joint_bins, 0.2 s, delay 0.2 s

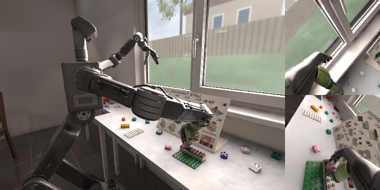R joints 71 62 -91 78 123 -57 -77, 477 -324 816, -1 -1 -100, 23 97 -1, 23, tips 15 28 123, 23 65 125, 5 67 124, -10 43 56, -22 42 51. L joints 106 43 -65 88 74 -99 40, 542 235 1216, 0 0 -100, -100 0 0, 96, tips 15 12 123, 21 -106 124, 4 -106 125, -13 -107 122, -28 -104 102. Torso joints 407. Base. Camera 31 -883 1234, 35 91 -22, 93 -36 -3

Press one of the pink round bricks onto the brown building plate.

126 127 128 126 128 129 126 22 128 128 128 128 128 128 128 128 128 128 128 128 128 128 128 128 128 128 128 128 128 128 255 128 128 128 128 128 128 128 128 128 128 128 128 128 128 128 128 128 128 128
